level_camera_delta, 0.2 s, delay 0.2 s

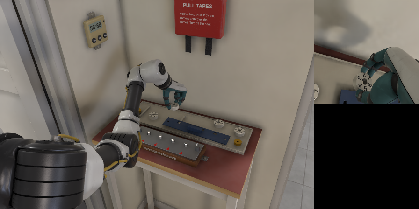R 32 575 882, 0 100 0, 75 0 66, 32, tips 15 23 124, 24 69 125, 6 70 125, -10 41 57, -21 40 52. Base. Camera 1525, -4 54 84, 100 6 0

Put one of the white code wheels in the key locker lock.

R444495434499442500485t502522495i498489497m500489497r499502499l500501499 B500500500
